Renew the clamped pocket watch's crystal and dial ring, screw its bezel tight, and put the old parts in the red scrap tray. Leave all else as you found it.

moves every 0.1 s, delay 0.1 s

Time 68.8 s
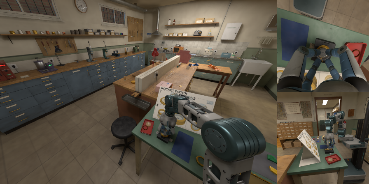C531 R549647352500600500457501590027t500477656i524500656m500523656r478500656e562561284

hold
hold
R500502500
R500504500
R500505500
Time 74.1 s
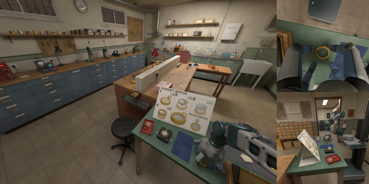C531 R596656311500600500463500593069t500456658i543500658m500544658r456500657e582557249

R499515500
R500512500
R500508499
R500504500
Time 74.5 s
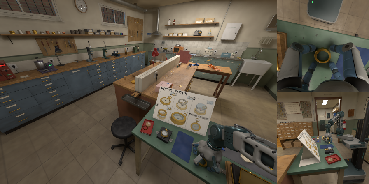C531 R595662311500600500463501593069t500456658i543500658m500544658r456500657e583557252

R500502501
hold
Ri501500500
hold
Rt500505500i495500500m500495500r505500500
hold
Rt500505500r505500500
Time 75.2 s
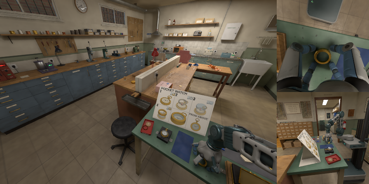C531 R595662311500600500463500593067t500457658i543500657m500543657r457500657e583557253

Rt500505500i495500500m500495500r505500500
Rt500505500i495500500m500495500r505500500
R501502500t500505500i495500500m500495500r505500500
Rt500505500i495500500m500495500r505500500
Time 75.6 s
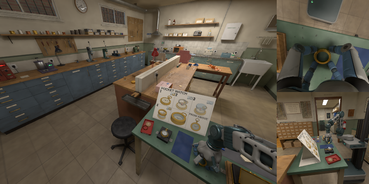C531 R595662311500600500463500593056t500463658i538500657m500538657r463500657e583557253

Rt500501500i499500500m500499500r499500500
Rt500503498i495500498m500495498r505500498
Rt500506498i490500497m500490497r510500497
Rt500509497i486500496m500487496r514500496
Ri487500496r513500496
hold
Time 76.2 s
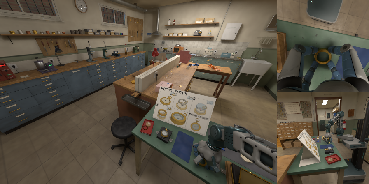C531 R595662312500600500463500593051t500465657i535500657m500535657r466500657e583557253

R500502500500500500500
hold
R500501500
R500499500
R500496500500497500500
R500492500500483500500
R500487500500469500500
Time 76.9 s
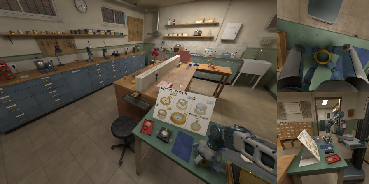C531 R595661311500600500458500591051t500465657i535500657m500535657r466500657e583557252

R500479500500462500500
R498472502500460500500
R489468509500460500500
R478469519500461500500
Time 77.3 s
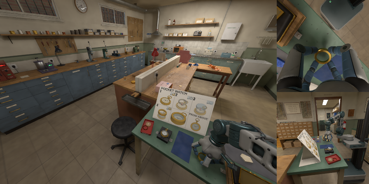C531 R594651312500600500416500554050t500465657i535500657m500535657r466500657e584557247

R468480528500461500500
R461493534499460500500
R458499536499460500500
R458500537500460500500
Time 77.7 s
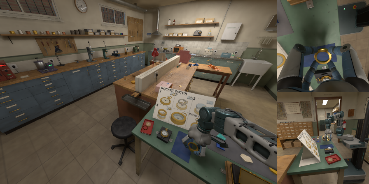C531 R580644325500600499400500496050t500465657i535500657m500535657r466500657e582557254

R458500536501461500500
R459501536501461500500
R460501535501460500500
R462501533501460500500
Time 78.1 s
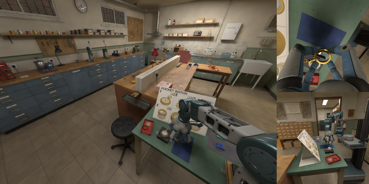C531 R562644340500600499420500440050t500465657i535500657m500535657r466500657e576559270

R468503527501461500500
R475506521501462501500
R486508513501468501500
R495509505501477500500
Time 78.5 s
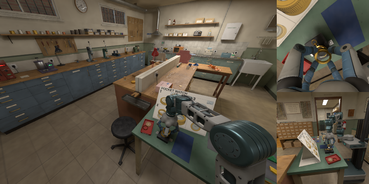C531 R549646351500600500466500406050t500465657i535500657m500535657r466500657e568563283

R499506501501488500500
R501502500500496500500
hold
R500500500
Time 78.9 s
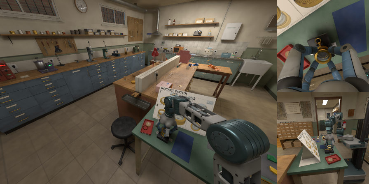C531 R549648352500600500482500402050t500465657i535500657m500535657r466500657e567564285

hold
hold
hold
R499500499
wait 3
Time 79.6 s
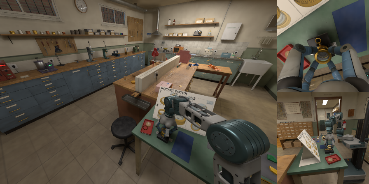C531 R548648352500600500481500402050t500465657i535500657m500535657r466500657e567564285

R501502500
R500505500
R500506500
R500506500
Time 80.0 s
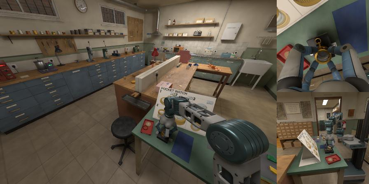C531 R548650352500600500481500402050t500465657i535500657m500535657r466500657e567564285

R500505499
R500504500
R500504500
R500504500
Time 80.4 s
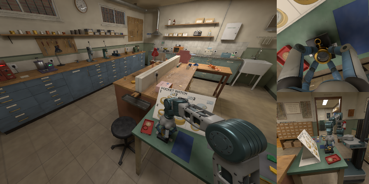C531 R548652352500600500481500402050t500465657i535500657m500535657r466500657e567564286

hold
R500501499
hold
hold
R500501499500522500500
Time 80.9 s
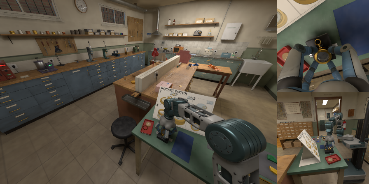C531 R548652352500600500481500402050t500465657i535500657m500535657r466500657e567565286

R500501500500544500500
R500501500500552500500
R500501500500553500500
R499501500500553500500
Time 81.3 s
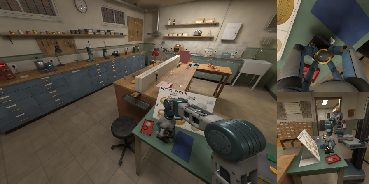C531 R548652352500600500428500430050t500465657i535500657m500534657r466500657e566564286

R499501500500552500500
R500501500500552500500
R500501500500553500500
R500501501500553500500
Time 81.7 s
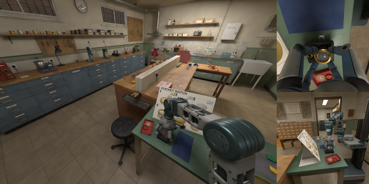C531 R548652352500600500400500502050t500465657i535500657m500534657r466500657e565563286

R500501501500553501500
R500501501500553501500
R501501500500552500500
R501501500500552500500
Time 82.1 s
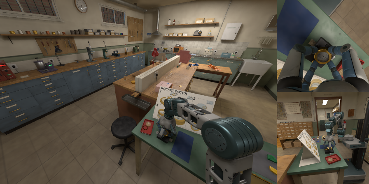C531 R548653352500600500431500572050t500465657i535500657m500535657r466500657e563562286

R501501500500553500500
R501501500500553500500
R501501500500553500500
R501501500500553501500
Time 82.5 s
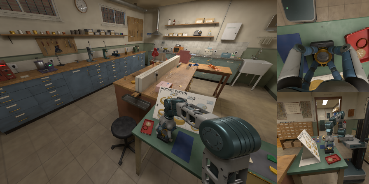C531 R549653352500600500502500600050t500465657i535500657m500535657r466500657e561562286

R501501500500553501500
R501501500500553500500
R501501500500553500500
R502501500500552500500
